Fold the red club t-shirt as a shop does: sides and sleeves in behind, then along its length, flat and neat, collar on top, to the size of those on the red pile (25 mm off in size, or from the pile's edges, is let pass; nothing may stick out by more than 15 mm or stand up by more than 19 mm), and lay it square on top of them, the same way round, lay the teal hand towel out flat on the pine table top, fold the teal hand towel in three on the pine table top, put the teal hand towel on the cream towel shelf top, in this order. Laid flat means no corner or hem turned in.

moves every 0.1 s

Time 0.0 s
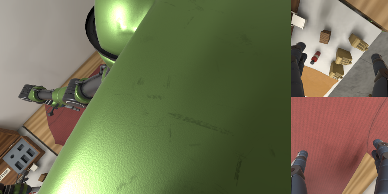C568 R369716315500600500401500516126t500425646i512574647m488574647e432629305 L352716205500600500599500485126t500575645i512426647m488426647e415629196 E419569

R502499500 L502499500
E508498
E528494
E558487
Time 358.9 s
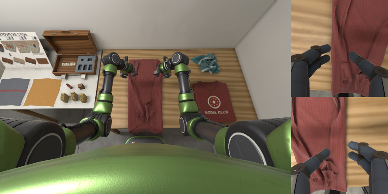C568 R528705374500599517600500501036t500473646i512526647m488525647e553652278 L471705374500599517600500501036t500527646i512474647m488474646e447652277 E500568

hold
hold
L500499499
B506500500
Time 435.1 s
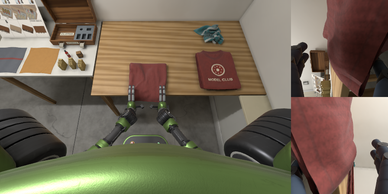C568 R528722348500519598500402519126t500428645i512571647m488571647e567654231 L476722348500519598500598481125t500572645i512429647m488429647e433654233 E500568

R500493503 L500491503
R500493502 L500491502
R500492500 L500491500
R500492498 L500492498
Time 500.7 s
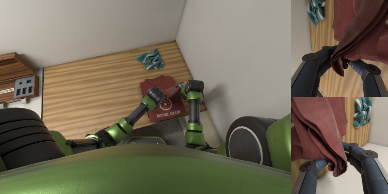C568 R558712353483573566482432571003t500489647i512509648m488510647e554656243 L507712341483573566518568429000t500511646i512494647m488495648e451656256 E500568

R496499477500501500500 L496499479 B517493505
R496499478 L495500479500501500500 B516493505
R496500479500502500500 L495500481500501500500 B516493505
R496500478 L495500481500502500500 B515494505
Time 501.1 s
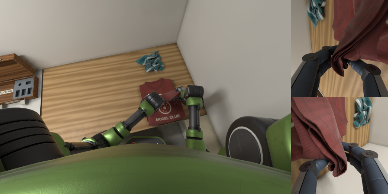C568 R557712346484573566483432571003t500489647i512509648m488510647e553655236 L506712334484573566517568429000t500511646i512494647m488495648e447656252 E500568

R496499478 L496499481 B516494505
R496499478500501499500 L495500480 B515493505
R496499479 L496499481500501500500 B515493505
R497499481500501500500 L496500482 B514494504
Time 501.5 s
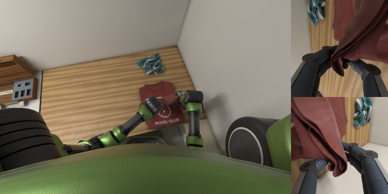C568 R555712339485573566483432571003t500489647i512509648m488510647e553654229 L505712328485573567516568429000t500511646i512494647m488495648e443656248 E500568

R497499481 L497499483500501500500 B514494504
R496499481500501500500 L496500483 B513494504
R496500481500501500500 L496499483500501500500 B513494504
R496500482 L496499484500501500500 B512495504
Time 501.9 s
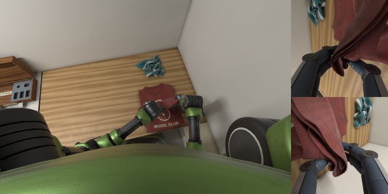C568 R554712333486573567484432572003t500489647i512509648m488510647e552652222 L503712322485573567515568429000t500511646i512494647m488495648e440656246 E500568

R497499483500501500500 L496499485 B512495504
R497499484500501500500 L496500486500501499500 B511495504
R497499485 L496500486 B511495503
R497500486500501500500 L497500487500501500500 B510496503
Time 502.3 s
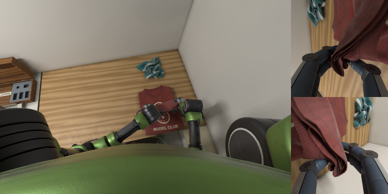C568 R553712327486573567485432572003t500489647i512509648m488510647e553650217 L502712317487573567515568428000t500511646i512494647m488495648e436656243 E500568

R497499487 L497499488 B509496503
R497499488500501500500 L497499489500501500500 B509496503
R497499488 L497500489500501500500 B508496502
R498500489500501500500 L498500490 B508497502
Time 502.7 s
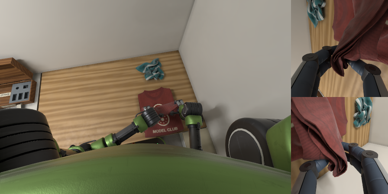C568 R553712323487573567486432572003t500489647i512509648m488510647e553649213 L502712314487573567514568428000t500511646i512494647m488495648e433655242 E500568

R498500490 L497500491 B507497502
R498500491 L497499492 B506498502
R498499493 L498499493500501500500 B505498502
R498499493 L499499494 B504498502
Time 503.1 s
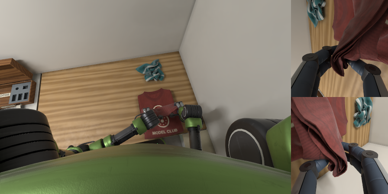C568 R552712321488573567486432572003t500489647i512509648m488510647e553648210 L501712311487573567513568428000t500511646i512494647m488495648e431655242 E500568

R498499493 L498500495 B504498501
R499500494 L499500496
L499500496 B502499501
R499500498
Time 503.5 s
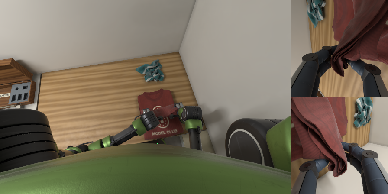C568 R552712319488573567486432572003t500489647i512509648m488510647e554647209 L500712310488573567513568428000t500511646i512494647m488495648e430655242 E500568

hold
hold
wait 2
R499502505498500500500 L499502505497500500500
R498505511495501499500 L497505511495500499500
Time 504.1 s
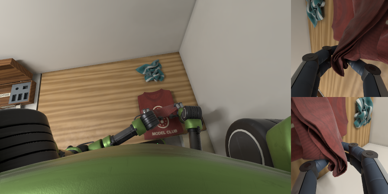C568 R552712320488574566486433573003t500489647i512509648m488510647e554647210 L500712311488574566513567427000t500511646i512494647m488495648e431655242 E500568

R496509520491500498500 L496509520491500498500
R494512526488500498500 L495512526489500498500
R493515532486500498500 L494515531486500498500
R493517534485500498500 L493517533485500498500i500523487
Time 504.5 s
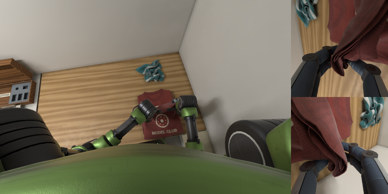C568 R550717329490583555485444581003t500489647i512509648m488509647e556652224 L498717319490583555515556418000t500511646i512494647m488495647e437656244 E500568

R493518534484500497500 L493518533484500497500
R493518532484500497500 L493518531485500497500
R493518530485500497500 L494519529485499497500
R494518528485499497500 L494519528486500498500
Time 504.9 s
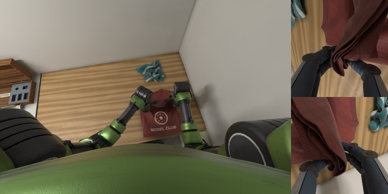C568 R547724339493592539483461590003t500489647i512509647m488509647e555656246 L496724330493592538517539409000t500511646i512494647m488495647e447656252 E500568

R495518527486500498500 L495518527486500498500
R495517526486500498500 L495518525487500498500
R495517524487500498500 L495518525487500497500
R495517523487500497500 L495517523487500497500
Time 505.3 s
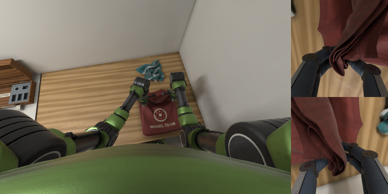C568 R546731348496597522482477596003t500489647i512508647m488509647e553655266 L494731339496597522518523404000t500511646i512494646m488495647e454654266 E500568

R495516520488500498500 L495516521488500498500
R496514518490500498500 L496514517490500498500
R497511513492500499500 L497512513492500499500
R498508509494500499500 L498508509495500499500
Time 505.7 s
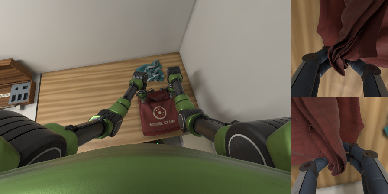C568 R544737354498599510482490598003t500489647i512508647m488509647e551650283 L493737344498599510518510402000t500511646i512495646m488495647e458650279 E500568

L498504504497500500500
L499501501
hold
hold
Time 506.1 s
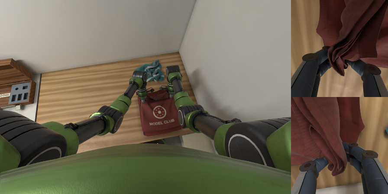C568 R544737355498600508482491598003t500489647i512508647m488509647e551649287 L493737345498600508518509402000t500511646i512495646m488495647e459649283 E500568

hold
hold
hold
hold
hold
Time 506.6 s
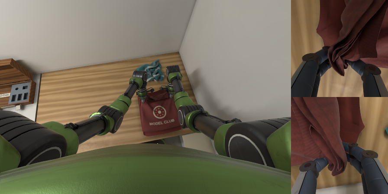C568 R544737355498600508482491598003t500489647i512508647m488509647e551649287 L493737345498600508518509402000t500511646i512495646m488495647e459649283 E500568

hold
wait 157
R500496496502500500500 L500496496502500500500
R501493492505500500500 L501492492505500500500
R502487486508500501500 L502487486508500501500
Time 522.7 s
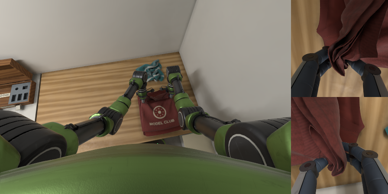C568 R544736354498599511482489598003t500489647i512508647m488509647e551650284 L493736344498599510519511402000t500511646i512495646m488495647e458650280 E500568

R503483481510500502500 L502483481511500502500
R504478477512500503500 L503478476513500502500
R504475475514500503500 L504475474514500502500
R504472474514500502500 L504473473514500502500
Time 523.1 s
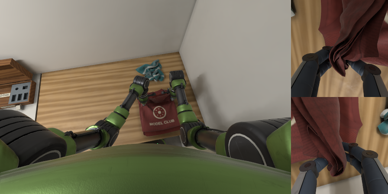C568 R546729348495597524482475595003t500489647i512508647m488509647e553655266 L494729338495597525518525405000t500511646i512495646m488495647e453654266 E500568

R504471473514500502500 L505472474513500503500
R504471473513500502500 L504471474513500503500
R504471473513500502500 L505470474513500502500
R505469473513500502500 L505469472513500502500
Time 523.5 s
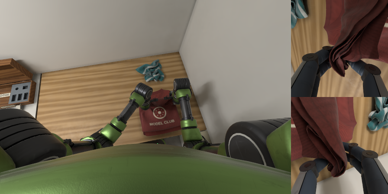C568 R547719339493591540483459590003t500489647i512509648m488509647e555656247 L496719330492591540517541410000t500511646i512494646m488495647e447656253 E500568

R505468472513500502500 L505468472512500502500
R505466471512500503500 L504466471512500502500
R504465471512500502500 L504464471511500502500
R505463471511500502500 L505463471511500502500
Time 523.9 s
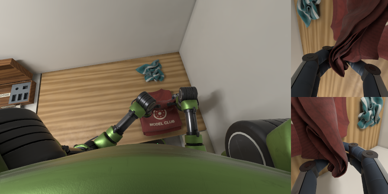C568 R549707330490584553485446583003t500489647i512509648m488509647e556654229 L498707320490584553516554418000t500511646i512494646m488495647e439656245 E500568

R505463471511500502500 L505463471511500502500
R505463471511500502500 L505464471511500502500
R504465472511500502500 L504465472510500502500
R504467473511500502500 L504467473510500502500
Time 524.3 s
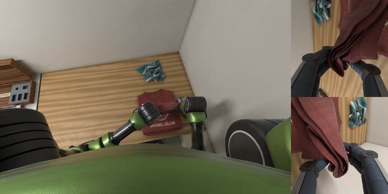C568 R551694320488576564486435575003t500490647i512509648m488510647e555648212 L500694311488576564514565426000t500510646i512494647m488495647e433655242 E500568

R504468474510500502500 L504469474510500502500
R504471476509500501500 L504471476509500502500
R504474478508500501500 L504474479508500501500
R503480483507500501500 L503480483506500501500
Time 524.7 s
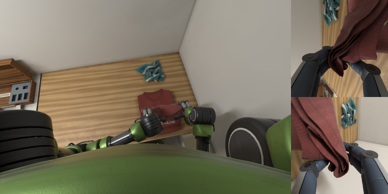C568 R552684312487568572487427567003t500490647i512509648m488510647e551640198 L501683302486568572513573433000t500510645i512494647m488495648e429655244 E500568

R502485488506500501500t500532480 L502486487505500501500
R501491493 L501492493
hold
L500499500
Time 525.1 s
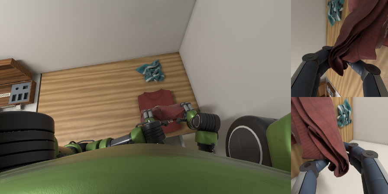C568 R553679309486564575488423563002t500490646i512509648m488510647e547636193 L502680299486564575512576437000t500510645i512494647m488495648e429655246 E500568

hold
hold
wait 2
R500501500 L500501500
hold
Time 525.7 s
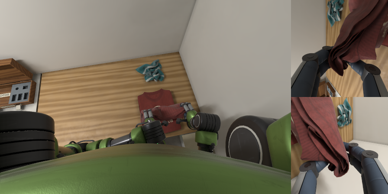C568 R553680309486564575488423563002t500490646i512509648m488510647e547636193 L502680299486565575512576437000t500510645i512494647m488495648e429655245 E500568

hold
hold
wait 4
B495499500
B483497500
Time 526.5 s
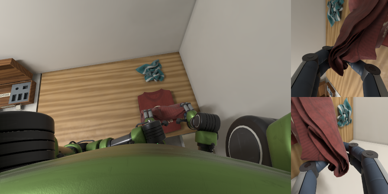C568 R553680309486564575488424563002t500490646i512509648m488510647e547636192 L502680299486565575512576437000t500510645i512494647m488495648e429655245 E500568

B468494500
L501498494 B456492500
B450491500
B452491500
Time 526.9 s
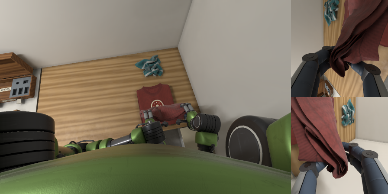C568 R553680307486564575488424563002t500490646i512509648m488510647e547635190 L502680298486565575512576437000t500510645i512494647m488495648e429655244 E500568

B461492500
R499501506 L500501505500500500500 B476495500
hold
L498502511
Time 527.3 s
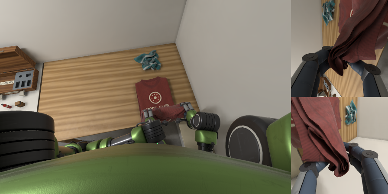C567 R553680311486564576488423563002t500490646i512509648m488510647e546637198 L502680302486564576512577437000t500510645i512494647m488495648e428655250 E500568

hold
L498500501
hold
hold
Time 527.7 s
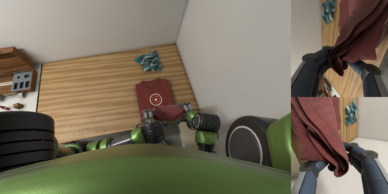C568 R553680308486565575488424564002t500490646i512509648m488510647e548636191 L502680298486565575512576437000t500510645i512494647m488495648e429655243 E500568

hold
hold
hold
hold
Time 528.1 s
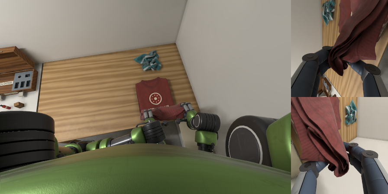C568 R553680309486564575488423563002t500490646i512509648m488510647e547636194 L502680300486564575512577437000t500510645i512494647m488495648e428655246 E500568

hold
hold
hold
hold
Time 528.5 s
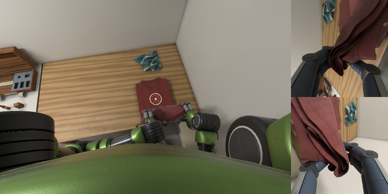C568 R553680309486564575488424563002t500490646i512509648m488510647e547636192 L502680299486564575512577437000t500510645i512494647m488495648e429655245 E500568

hold
hold
hold
hold
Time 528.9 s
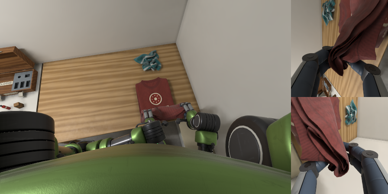C568 R553680309486564575488423563002t500490646i512509648m488510647e547636193 L502680299486564575512577437000t500510645i512494647m488495648e429655245 E500568

hold
hold
hold
hold
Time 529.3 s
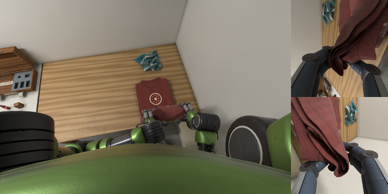C568 R553680309486564575488423563002t500490646i512509648m488510647e547636193 L502680299486564575512577437000t500510645i512494647m488495648e429655245 E500568

hold
hold
hold
hold
hold
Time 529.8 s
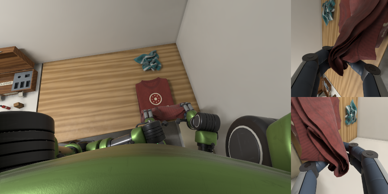C568 R553680309486564575488423563002t500490646i512509648m488510647e547636193 L502680299486564575512577437000t500510645i512494647m488495648e429655245 E500568

hold
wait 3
R500502501 L500502501
R499505502 L499505502
R499509505499500500500 L498509504499500500500
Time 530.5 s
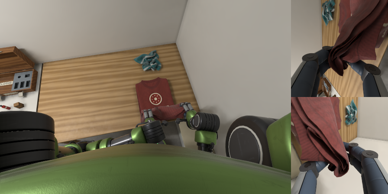C568 R553681309486564575488423563002t500490646i512509648m488510647e547636193 L502681300486564575512577437000t500510645i512494647m488495648e428655245 E500568

R498513507498500500500 L498513507498500500500
R498519511496500499500 L497518511496500499500
R497523515495500499500 L497523515495500499500
R497528519494500499500 L496527519494500499500
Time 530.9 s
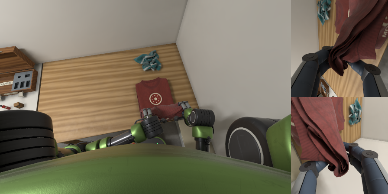C568 R552688314487568572487427567002t500490646i512509648m488510647e551640198 L501688304486568572513573433000t500510645i512494647m488495648e428655244 E500568

R496530522494500499500 L496530522494500499500
R495532525493500499500 L495532525493500498500
R495531526492500499500 L495531526493500498500
R495527523493500499500 L495527523494501498500
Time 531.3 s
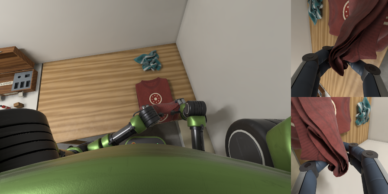C568 R551699322487574566486433573002t500490646i512509648m488510647e555647210 L499699312487574566514567427000t500510645i512494647m488495648e431655242 E500568

R496521518494500499500 L497521518495501499500
R497512511 L498512510
L499505504
hold
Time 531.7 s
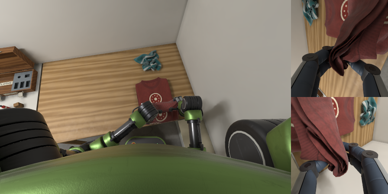C568 R550704326488577563486436575002t500490646i512509648m488510647e556650217 L499704316488576563514564425000t500510645i512494647m488495647e434655242 E500568

hold
hold
hold
hold
hold
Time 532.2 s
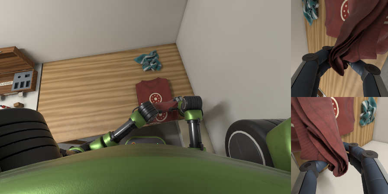C568 R550704326488577563486436575002t500490646i512509648m488510647e556650218 L499704316488576563514565425000t500510645i512494647m488495647e434655242 E500568

B503501500
B514503500
B529505500
B542508500
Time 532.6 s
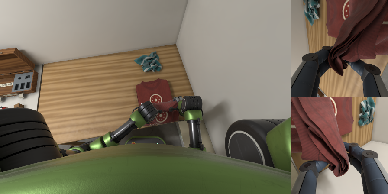C567 R550703327488576564486435575002t500490646i512509648m488510647e555651221 L499703318488576564514565426000t500510645i512494647m488495647e434656246 E500568

B548509500
B548509500
B542508501
B529506501
